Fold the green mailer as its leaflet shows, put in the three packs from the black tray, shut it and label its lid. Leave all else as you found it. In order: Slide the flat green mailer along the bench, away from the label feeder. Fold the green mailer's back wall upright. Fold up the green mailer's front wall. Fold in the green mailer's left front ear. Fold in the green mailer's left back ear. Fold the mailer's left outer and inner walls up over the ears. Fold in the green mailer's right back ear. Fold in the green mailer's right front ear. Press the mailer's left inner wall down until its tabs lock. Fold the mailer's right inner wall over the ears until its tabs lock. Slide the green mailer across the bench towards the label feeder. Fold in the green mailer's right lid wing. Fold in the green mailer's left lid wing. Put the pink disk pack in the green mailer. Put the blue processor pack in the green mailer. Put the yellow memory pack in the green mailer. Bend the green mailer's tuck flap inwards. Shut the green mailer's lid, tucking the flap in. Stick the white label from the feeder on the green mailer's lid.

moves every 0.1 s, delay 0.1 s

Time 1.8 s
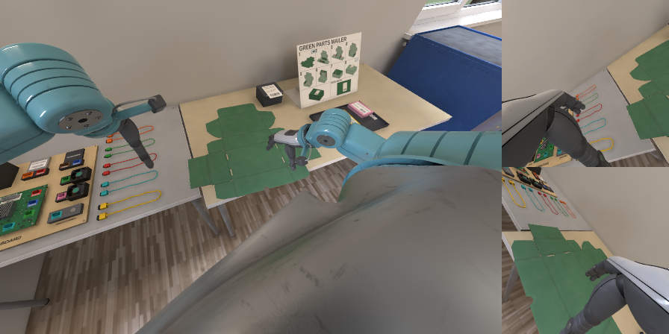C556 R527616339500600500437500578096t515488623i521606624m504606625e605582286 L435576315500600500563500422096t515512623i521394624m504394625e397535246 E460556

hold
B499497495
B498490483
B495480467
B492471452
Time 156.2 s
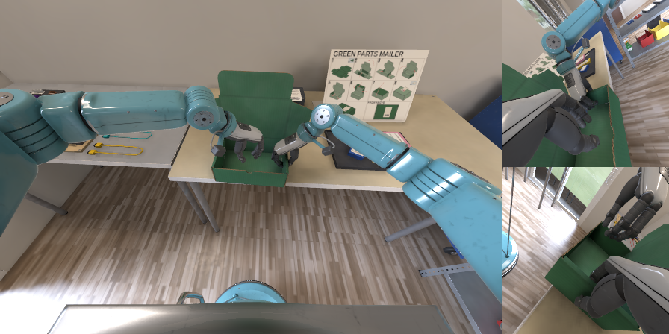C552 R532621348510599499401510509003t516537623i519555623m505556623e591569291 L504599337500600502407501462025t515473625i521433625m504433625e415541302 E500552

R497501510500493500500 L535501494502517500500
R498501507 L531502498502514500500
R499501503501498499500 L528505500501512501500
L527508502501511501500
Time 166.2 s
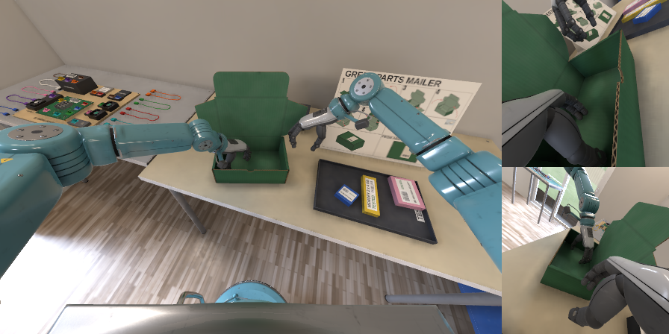C552 R551601353490598485409497542059t515511624i521585625m504585625e603563287 L489627354500600500427500432070t515497624i521412625m504412624e414555300 E500552

R533504514489530515500t500482500i500517500m500518500 Lm500497501
R521505520490530517500t500483499i500512499m500516500 Lt501495501i500500501
R504506530491528518500t500489499i500508499
R490507535491524518500 Lm500497502
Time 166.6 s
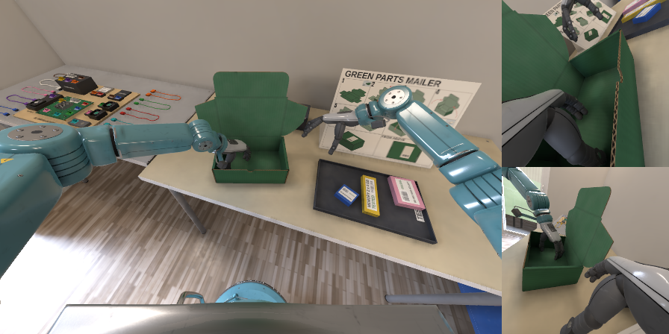C552 R559603361458589481438487577096t515489623i521603625m504605625e606567283 L489626354500600500427500432070t514496624i521411625m504412625e413555300 E500552

R477507527493515514500 Lt502495501
R472505513496506510500i500501500
R478503500498500505500 Lt502494500
R487502491501496500500 Lt501495500i500501500m500500501
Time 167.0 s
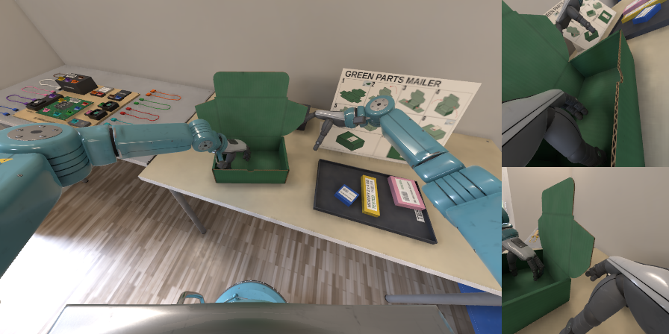C552 R550604367442579481451485586096t515488623i521606624m504606625e599570286 L489626353500600501427501432070t515496625i521411626m504412625e414555300 E500552

R496503486508492494500 Lt501490500i500505500m500503500
R503503483514489488500 Lt501484500i500509500m500504500
R502504483518487486500e520499484 Lt501486500i500507500
R498505483520486487500 Lt501490500i500504500m500502500
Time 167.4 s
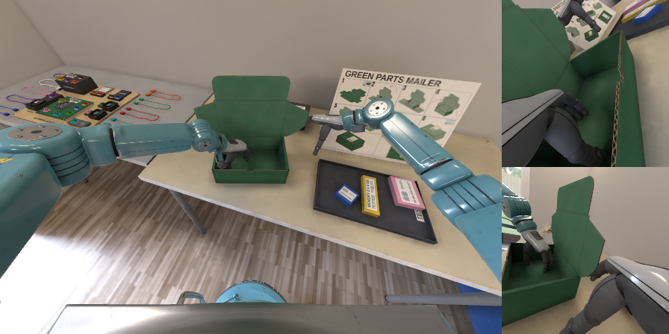C552 R550605360457590489437478575096t515488623i520607624m504606625e605571281 L489626353500600500427500432062t515492624i521416626m504415625e414554300 E500552

R492505484519486489500 Lt501495500i500501500m500499500
R485504486517488490500 Lt501499500i500498500
R479502491516490490500i503499501 Lt500501500i500497500m500498500
R475501495516492489500 Lt500502500i500496500m500498500
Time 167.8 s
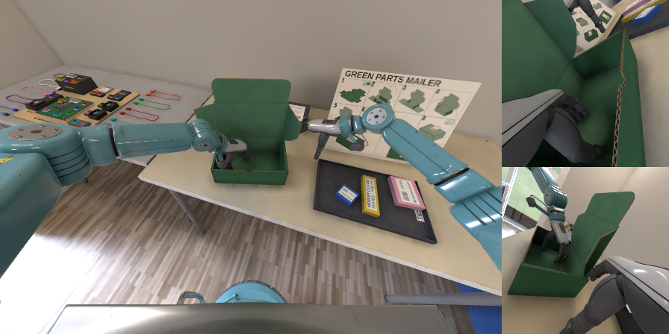C552 R546606356472596509422472557096t515488623i518605624m504606625e609572276 L489626353501600500427500432059t515490624i521417625m504414625e413554300 E500552

R473500501517495488500
R474499507518497489500i505503499 Lt500503500
R476499511516497490500i502502500 Li500495500
R480499513513498492500i499501500m502505499 Lm500499500
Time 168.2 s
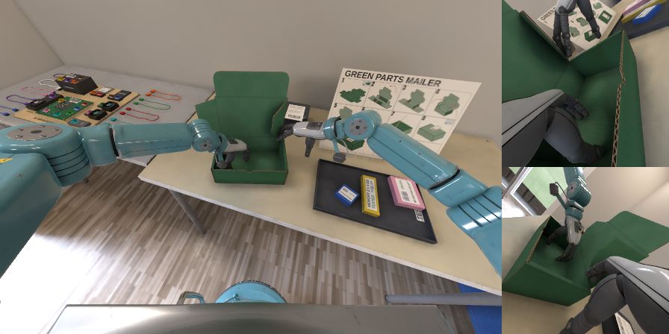C552 R537606358487594531415473546096t515488623i523606624m503602626e607573278 L489626353501600500427501432060t515490624i521417625m504413625e413555300 E500552

R484500517509499494500m502506499
R489501519507500496500m501507499
R493500515504500497500m500507499
Rm499508499 Lt500504500
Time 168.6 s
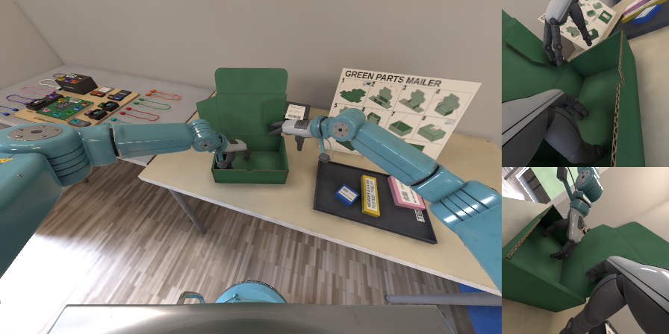C552 R532606364493591541413474542096t515488623i521606624m506603625e602574281 L489626354500600500427500432061t515490624i521414625m504413625e414554300 E500552

Rm498508499 Lt500504501
Rm498508499
Rm497508499
hold
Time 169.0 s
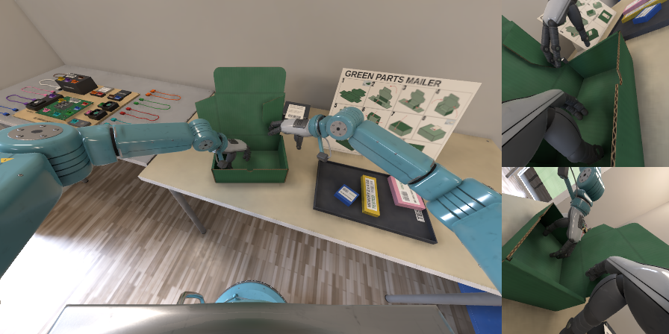C552 R532606364493591541413475542096t515488623i521606624m506606626e602573282 L489626354500600500427500432062t514490624i521413625m504413625e414554300 E500552

R498499500498502500500t500502500i500494501m498501499
R493493491489506495500t500508501i500488501m499492499
R486487481480510490500t500513501i500486501m499488500
R478488479479512492500t500513501i500494500m500487500
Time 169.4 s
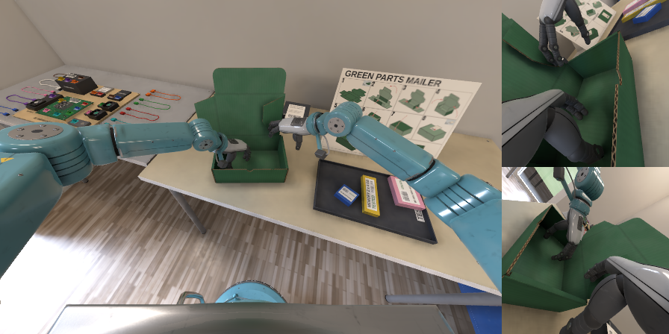C552 R530603360502596528415487551085t515496624i521594625m504598625e599571285 L489626353500600500427500432062t514490624i521413625m504412625e414554300 E500552

R472494481482511498500t500506500i500495500m500494500
R469500485485510502500t500504500m500495500e478496514
R470502489489508503500t500505500i500497500m500498500 L498510498
R480504492492506503500t500514500i500492500m500495500 L498496497
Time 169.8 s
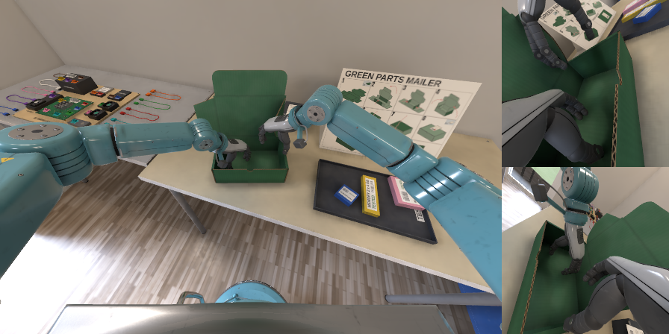C552 R517602352504600506423499564070t515505624i521589625m504590625e590569292 L489626353500600500427500432062t514489624i521413625m504412625e414554300 E500552

R491506494495504503500t500501500i500499500m500498500 L496478496
R497508497497503503500t500496500i500502500 L489453496501499497500t501503500i500499500m500499501e477473495
R497513499499503502500 L479441492500499495500t500504500i500497500m500497501
R494530503499503501500t500497500 L467452493497499493500t500509500i500492500m500492500
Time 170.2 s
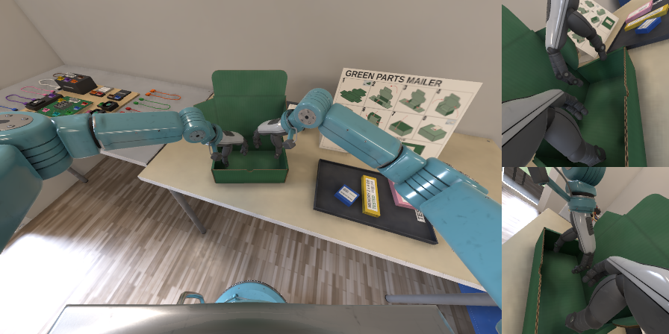C552 R514605350500600500427500568067t515506625i521588625m504588625e588571291 L484610351503600500427502431069t515495625i521411625m504411626e405545297 E500552

R491545505500503500500 L457469495495500490500t500514500i500487500m500487500
R494548504 L442484495493501489500t500515498i500486499m500485500
R497542501 L430492495492501488500
R500531500 L428499506492500487500
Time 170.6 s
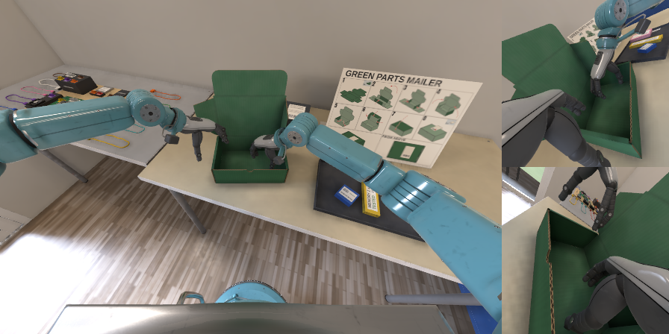C552 R512624351500600500429500570068t515505625i521589625m504588625e584579288 L461601348518598491428507431096t515511623i521395624m504395626e387545284 E500552

R500520500 L434504520491499487500
R501513499 L454507532490497486500
R502513499m500501501 L476509539491494486500e526514523
Rt500502500m500502501 L497508536493488486500
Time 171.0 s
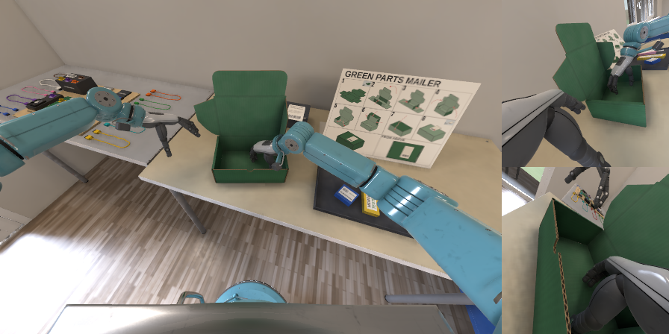C552 R512626352500600501429499570069t515503624i521587625m504587625e584580288 L441603360539590480434512426096t515513623i521396625m504394626e390553285 E500552

Rt500503500 L510505529494484487500
Rt500504500i500502500m500503501 L521505519494488489500
L527505510495495492500
Ri500502500m500504501 L522504500498500496500
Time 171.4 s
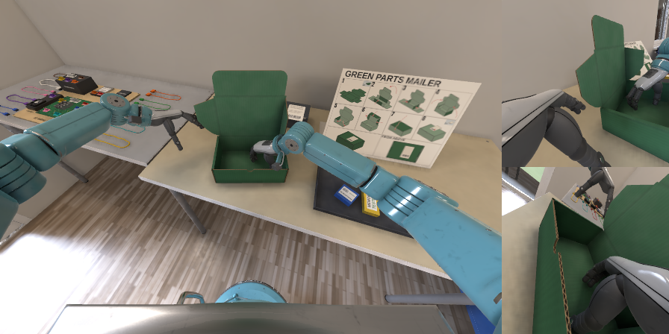C552 R512626352500600501429499570069t515503624i521587625m504587625e584580288 L450604368556580480448515416096t515513623i521396625m504393626e397557290 E500552

Rt500505501i500503500 L512503491501503500500
L502502486508507506500
Rt500505501 L497503483515511511500
Rt501506501m500504501 L498504483519513513500i501498499
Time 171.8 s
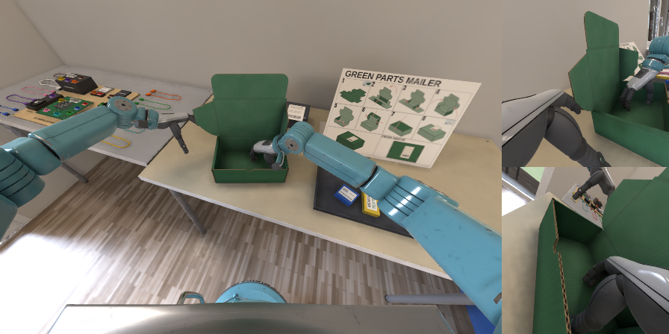C552 R512626352500600501429499570070t515503624i521589625m504587625e584580288 L452605363548586484439520423096t515513623i520394624m504393626e392557286 E500552

Rm499505501 L502505483519514513500
L508505484518514511500e488494490
Rt500504500i500501500m499503501 L513504486517513510500
Rt500507500i500497500m500500501 L519502491517510511500
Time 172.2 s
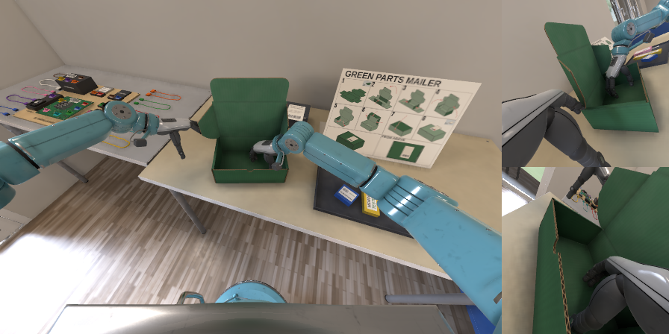C552 R512626352500600501429500570070t515503625i521589625m504587625e584580288 L453606357532595502423527442096t515513623i519396625m504393626e387555282 E500552

Rt501511500i500493500m500498500 L524500496517507511500i503497499
Rt501514500i500491500m500497500 L526499502518505511500i504496499
Rt501512500i500494500m500498500 L526498507518503511500i502494498
Rt501509500i500496500m500499500 L523498510516502509500i500497499
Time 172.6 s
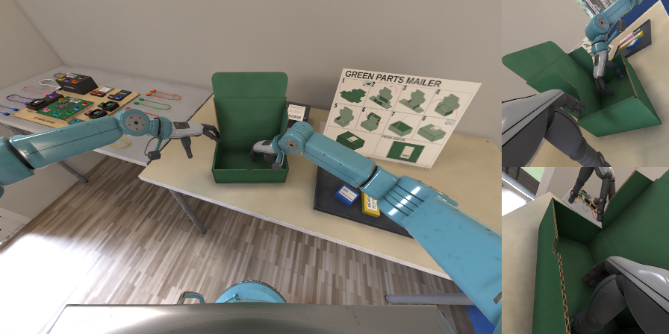C552 R512626352500600501429499570065t515505624i521586625m504586625e584580288 L462606357517595525415527455096t515513623i523395624m503397626e387551284 E500552

Rt501506500i500499500m500501500 L520499512513502507500m502496498
Rt500503500 L515500516510501506500i499500500m502495498
Ri500501500m500502500 L512500519507500505500i499500500m501494498
Rt500501501 L507500514m500493499
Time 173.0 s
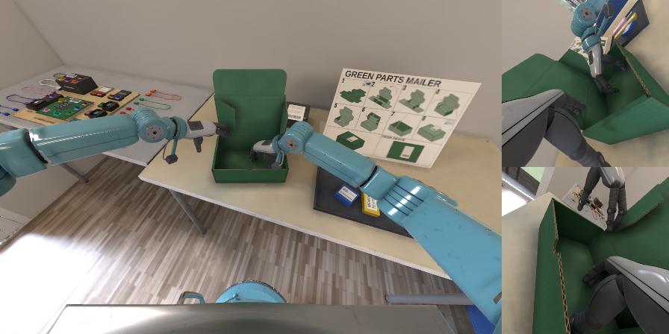C552 R512626352500600501429499570064t515506624i521586625m504586625e584580288 L468606363509591540412526460096t515513623i522394624m506396625e392550288 E500552

L502501507m499493499
hold
Ri500501500
Rt501500500i500502500m500501501 Lm498494499
hold
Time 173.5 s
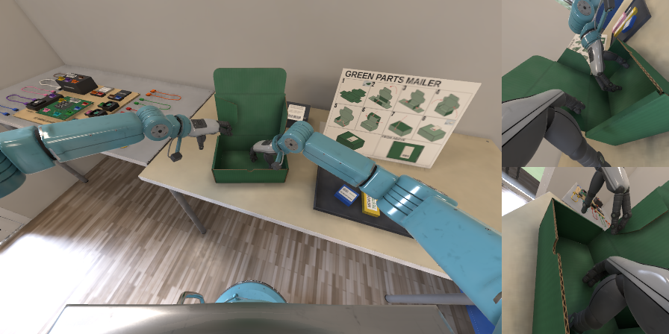C552 R512626352500600500429500570065t515507625i521586625m504587625e583580289 L469606365509591540412526461096t515513623i521394624m506394625e393550289 E500552

Rt500499500 L498500498499499499500t500493502i500503501m498501500
L487499478491497494500t500487501i500508501m499509500e482494485
R503511498 L474497456483493489500t500485501i500511501m499513501e466491469
R502497498499501500500 L464491451485486487500t500489500i500512500m500513501
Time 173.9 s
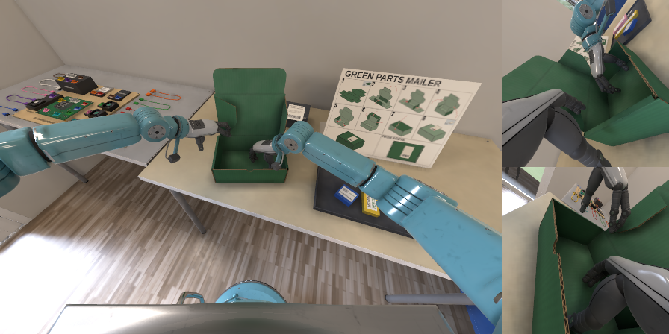C552 R511626352500600501429500570066t515506624i521587625m504587625e583580288 L465605358513593533415527456087t515503625i521401626m504400625e385548282 E500552

R501478496 L461485459490480488500t500489500i500511500m500512500
R500452490500502501500t500499500i500501500 L459477474494478489500t500488500i500511500m500512500
R503438482t500497500i500503500m500502500e515478506 L459470487495479490500t500488500i500512500m500512500
R514447478500500500500t500492500i500508500m500508500e523479501 L468460495495480491500t500491500i500511500m500511500
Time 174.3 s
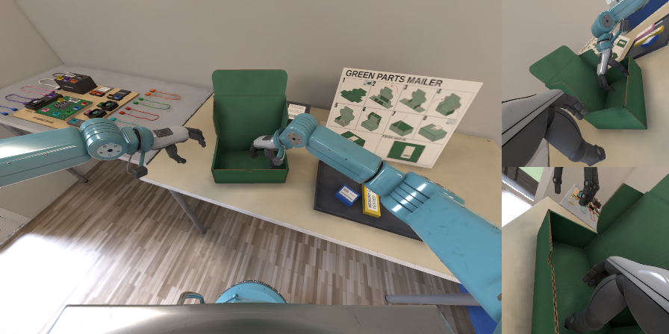C552 R512613348500600500430500572068t515505624i521588625m504588626e588575290 L449597343521594526436533431057t515488625i521416626m504416626e372545262 E500552

R528461477500498500500t500487500i500513500m500513500 L479455498495482492500t501492499i500505499m500503499
R550473475500494500500t500487499i500512500m500513500 L490470499497488495500t500502500i500501500m500502500
R567481474499491499500 L497489499t500500499i500502500m500501500
R573490477499490499500 L500499500t501486498i500511499m500507499
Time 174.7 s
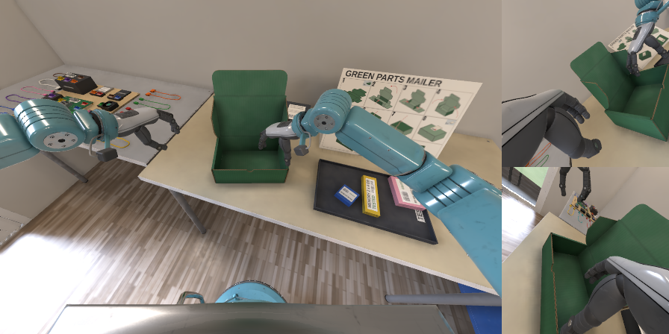C552 R527597338500600501426499568096t515491624i521603625m504602626e606568281 L441582342525593526456534417045t515482624i521423625m504422625e369542256 E500552

R571496482499491500500 Lt500499500i500502500m500502500
R568502486499491500500
R566506488499492500500
R565509489500492500500
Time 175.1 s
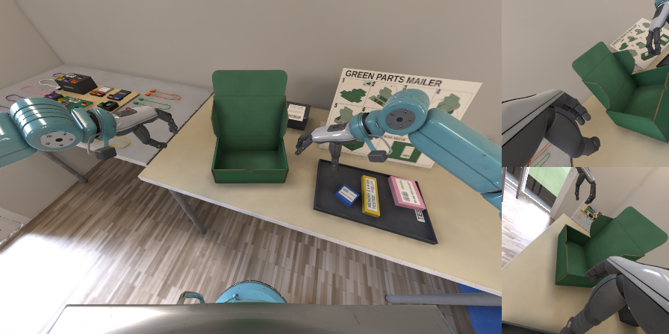C552 R556596331500600500418500557096t515490624i521604625m504604626e624561263 L441582342524593526456534417039t515480624i521426625m504425625e369542256 E500552

R565511490500492500500 Li500499500
R565514491499492499500
R565515492499492499500
R565516493500491499500
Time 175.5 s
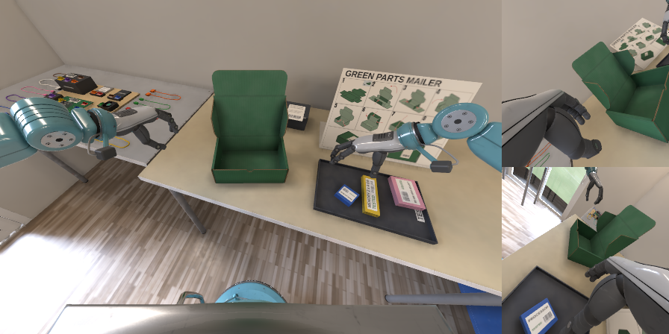C552 R584601326500600500412500547096t515490624i521604625m504604626e631555250 L441582342524593526456534417041t515481624i521425625m504425625e369542256 E500552

R565517493500491500500
R564517494500492500500e501498498
R565516495500492499500e498502506
R565516497500492498500e493509515
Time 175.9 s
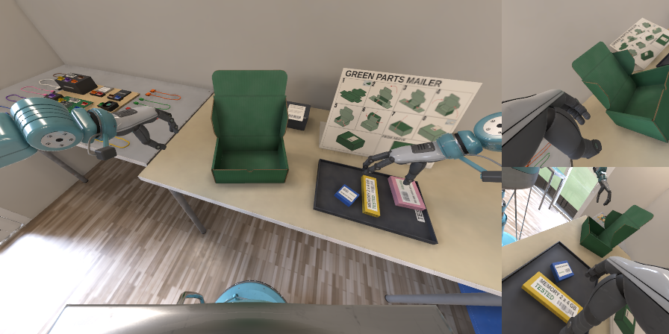C552 R612608323499600500407499536096t515490624i521604625m504604626e632554248 L441582342524593526456534417041t515481624i521425625m504425625e369542256 E500552

R560515498500492499500e489511525
R536509499
R512503500
R501501500500499498500
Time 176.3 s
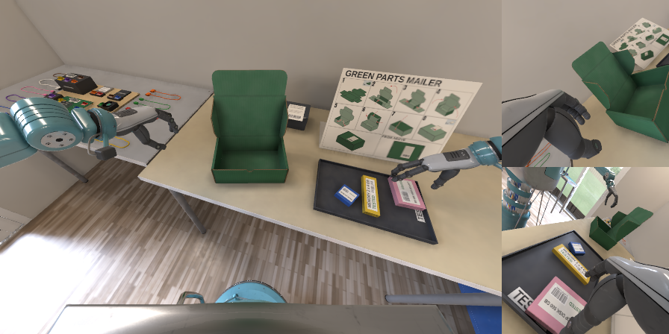C552 R632613322499600500404499528096t515490624i521604625m504604626e629557255 L441582342524594526456534417041t515481624i521425625m504425625e369542256 E500552

hold
hold
hold
hold
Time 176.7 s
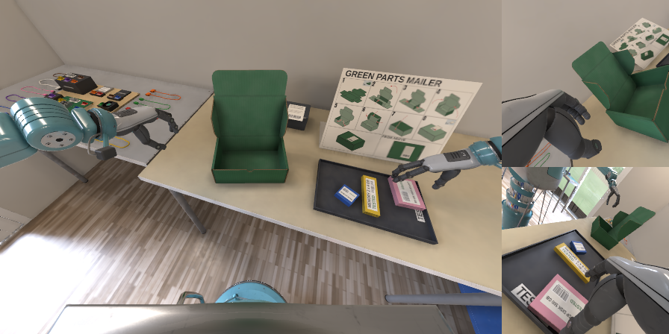C552 R632613322500600500404500528096t515490624i521604625m504604626e629557255 L441582342524593526456534417041t515481624i521425625m504425625e369542256 E500552

hold
R499500500 L500499499
hold
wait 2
R502514498t500505501i500496501m500498500
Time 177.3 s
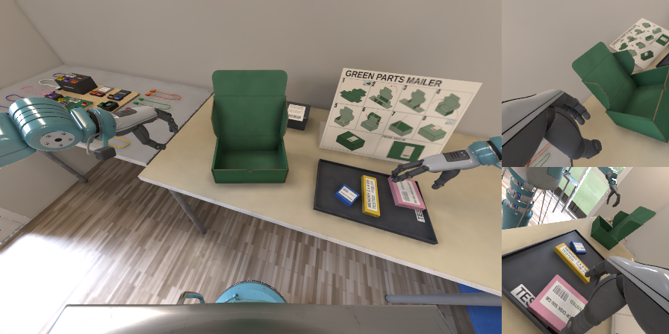C552 R632613322500600500404500528096t515490624i521604625m504604626e629557255 L441582341524593526456534417041t515481624i521425625m504425625e369542256 E500552

R503526496t500507501i500494501m500496500
R502525496i500495500
R500517499m500496500
R491508502i500501500m500500499
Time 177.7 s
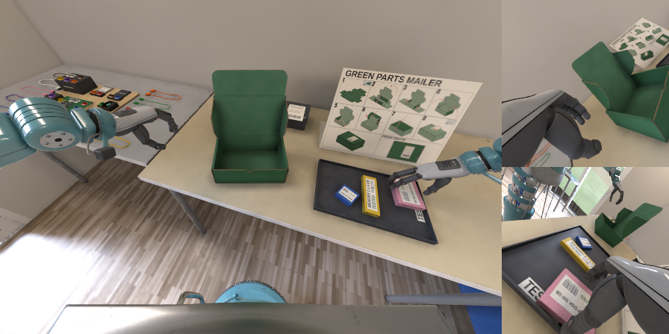C552 R633622321500600500404500528087t515496625i521597626m504600626e627561255 L441582341524593526456534417041t515481624i521425625m504425625e369542256 E500552

R484503504t500506501i500497501m500498500
R489500503t500501500i500499500m500499500
R497501501t500506501i500496500m500497500
R502505500t500511501i500493501m500496500
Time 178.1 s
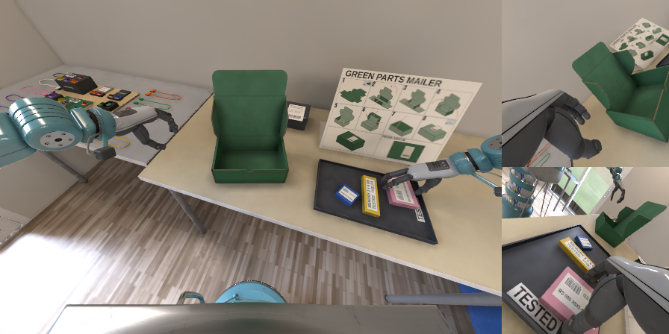C552 R628623322500600500404500528082t515499625i521595626m504598625e628561255 L441582341524593526456534417041t515481624i521425625m504425625e369542256 E500552

R502508499t500498499i500502499m500499500
R501507499t500494499
Rt500492499
Rt500497500
